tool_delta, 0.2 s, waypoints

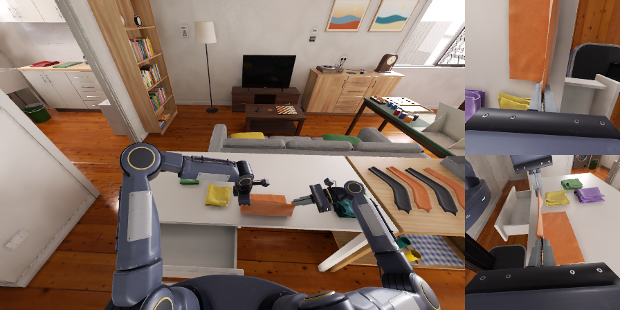R 292 628 385, -88 47 5, 5 0 100, 2. L 57 635 395, 10 99 11, -4 11 -99, 3. Base. Camera 1597, 0 66 75, 100 0 0

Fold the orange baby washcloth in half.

R498511502500496517498 L499489504491500499502 B500500500
